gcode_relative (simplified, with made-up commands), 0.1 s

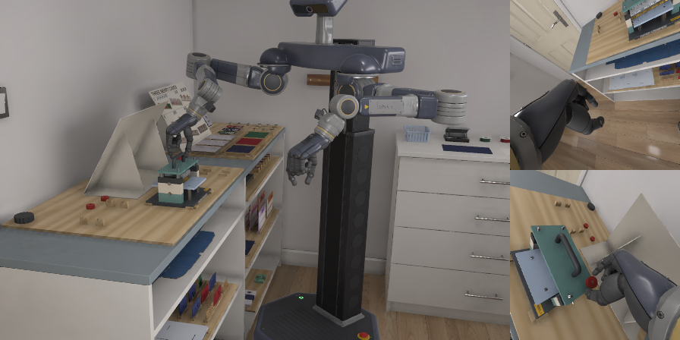R 512 -177 138, 0 -1 -100, 96 -27 0, 17, tips 15 24 125, 15 71 126, 7 43 74, -10 40 66, -22 39 59. L 387 300 143, 0 0 -100, -94 34 0, 12, tips 15 -28 124, 15 -66 126, 6 -44 74, -10 -40 66, -22 -39 59. Base. Camera 1334 1346 569, -58 -77 -27, -80 60 1

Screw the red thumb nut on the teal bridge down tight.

T1 G91 G1 X-0.3 Y-0.4 Z0.5 A0.0 B0.0 C0.0 S12.6
T1 M100 (thumb) -0.3 3.9 -0.2
T1 M100 (index) 0.3 -8.1 0.1
T2 G91 G1 X0.0 Y0.0 Z0.0 A0.0 B0.0 C0.0 S12.4
